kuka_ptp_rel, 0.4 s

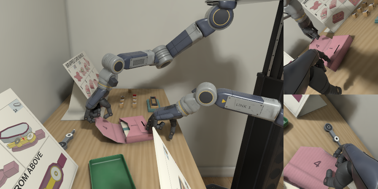R joints 29 54 -67 60 37 -70 29, 606 -193 56, -26 2 -96, 96 -6 -26, 15, tips 17 28 106, 17 72 108, 6 43 74, -10 40 66, -22 39 60. L joints -29 0 -10 97 0 -49 0, 405 -70 38, 15 -12 -98, -76 62 -19, 53, tips 15 0 125, 15 -93 125, 6 -44 74, -10 -40 66, -21 -39 59. Torso joints 642. Base. Camera 702 508 430, -33 -88 -35, -94 35 2

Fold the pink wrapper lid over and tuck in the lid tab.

R: PTP_REL {A1 1.12, A2 -0.32, A3 -0.26, A4 2.65, A5 -1.08, A6 -0.99, A7 0.87}
R: GRIP(13.4)
R: SET_thumb({thumb_x 0.0, thumb_y 1.1, thumb_z 0.0})
L: GRIP(52.2)
